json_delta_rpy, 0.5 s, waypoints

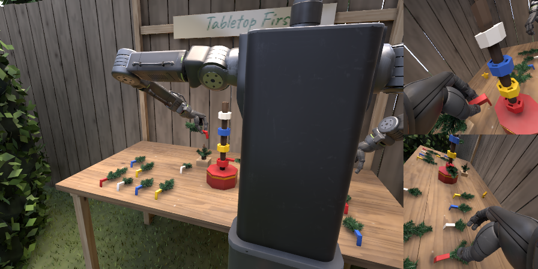R 386 -238 169, -26 12 -96, 63 78 -7, 45, tips 13 11 104, 20 68 105, 5 68 105, -8 34 55, -18 33 50. L 416 374 252, 4 -32 -95, -83 51 -21, 7, tips 13 -26 105, 20 -45 106, 6 -47 105, -8 -36 47, -18 -35 43. Base. Camera -548 28 541, 90 33 -29, 35 -94 0

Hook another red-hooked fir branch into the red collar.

{"right": {"position": {"x": -0.1, "y": -6.8, "z": -37.8}, "rotation": {"roll": 3.0, "pitch": 1.7, "yaw": 17.4}, "thumb": {"thumb_x": 0.0, "thumb_y": 0.1, "thumb_z": 0.0}, "index": {"index_x": 0.5, "index_y": 0.2, "index_z": -0.3}, "ring": {"ring_x": 0.0, "ring_y": 0.1, "ring_z": 0.0}, "little": {"little_x": 0.8, "little_y": -0.7, "little_z": 0.2}}, "left": {"position": {"x": -9.1, "y": -2.7, "z": -15.5}, "rotation": {"roll": -0.6, "pitch": -6.5, "yaw": 23.1}, "grip": 0.00, "thumb": {"thumb_x": 3.7, "thumb_y": -18.2, "thumb_z": -6.1}, "index": {"index_x": -2.6, "index_y": 10.0, "index_z": -3.7}, "middle": {"middle_x": -0.9, "middle_y": 7.3, "middle_z": -3.8}, "ring": {"ring_x": -0.1, "ring_y": -0.1, "ring_z": -0.2}, "little": {"little_x": 0.3, "little_y": 0.0, "little_z": 0.0}}, "base": {"forward": 0.0, "left": 0.1, "turn_left": 0.0}}
